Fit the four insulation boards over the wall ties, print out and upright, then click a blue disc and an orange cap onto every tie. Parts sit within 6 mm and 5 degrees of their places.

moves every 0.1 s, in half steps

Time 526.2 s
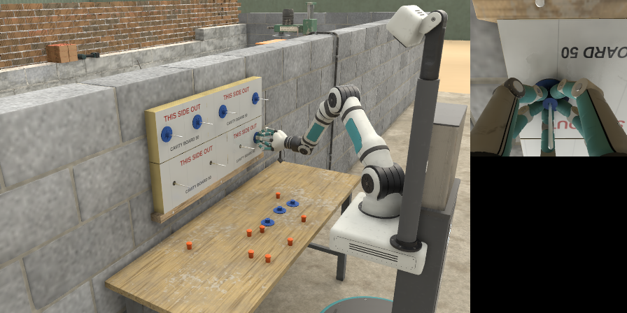C521 R527660739415500553469419451017t500484643i517494644m510515644r490512644l486496644e601589636

R528498480t500498499i502499499m502502499r499502499l498499499
R553496466t500491501i507498501m505506501r495508500l491497500
R567496455501500499500t500489502i508498502m506508502r494510501l488496502
R562496455500506492500t500491503i507498503m505506503r495509503l489496503
R546502458498512483500i505499502m503504502
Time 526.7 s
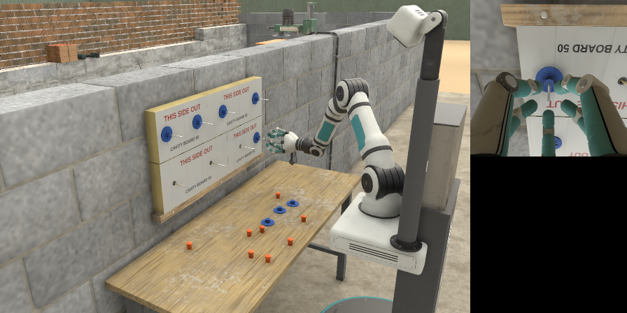C521 R540660730417504556464420452038t500473645i525492645m516522645r484521645l475492645e607582631

R530506462494516476500t500498502r498503502l496499502
R521510464491518470500m501501501l498499501
R516516464492518467500
R514522462490518468500
R512528462489516467500
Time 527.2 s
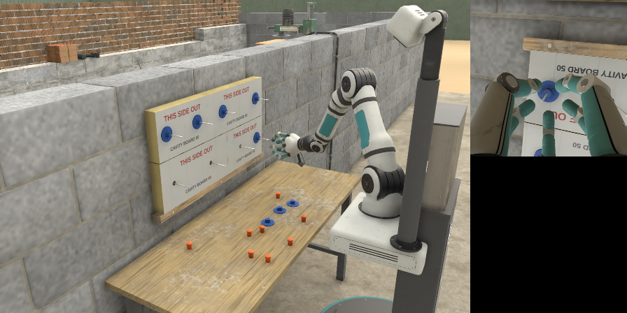C521 R546666721432530567436431466042t500472647i527492646m517523647r483523647l473491646e608571617

R512530462486514467500
R509536462483512467500
R509538462483510467500
R509540462483510467500
R507538461482508468500
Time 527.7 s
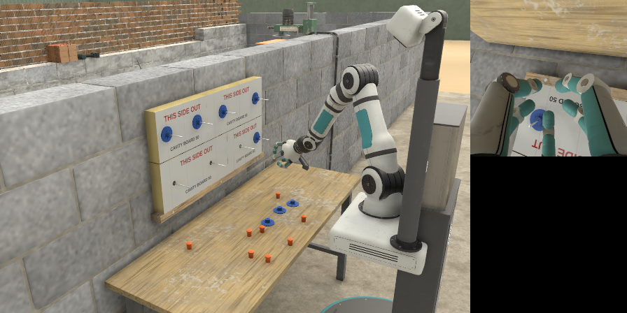C521 R549677711452558566415450482042t500472647i527492646m517523647r483523647l473491646e606566607

R508538458479506468500
R512536457477506469500
R513534455476506471500t500499500
R516532453474504472500
R516530453473502473500
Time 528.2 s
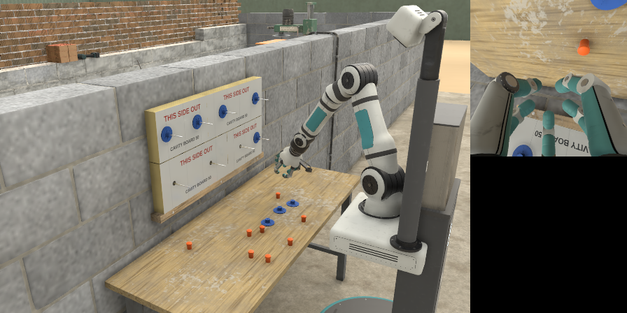C521 R553687699474581553404473494042t500471647i527492646m517523647r483523647l473491646e604564603

R518530454470500476500
R518530454468498477500
R519528456468496480500
R519526458467496482500
R519524458467496482500
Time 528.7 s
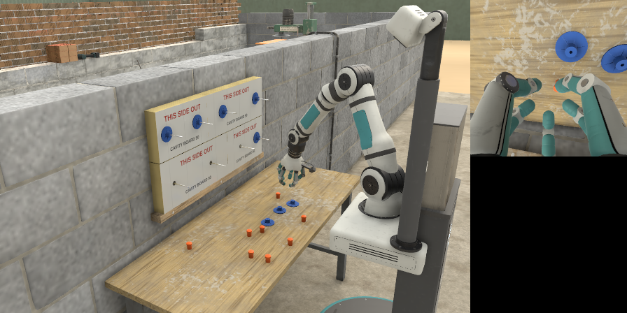C521 R558695686490596526400491497042t500471647i527492646m517523647r483523647l473491646e602566605

R517522460467494484500
R516522461467494487500
R513524467471494489500
R510522475478496493500
R506514486487498495500
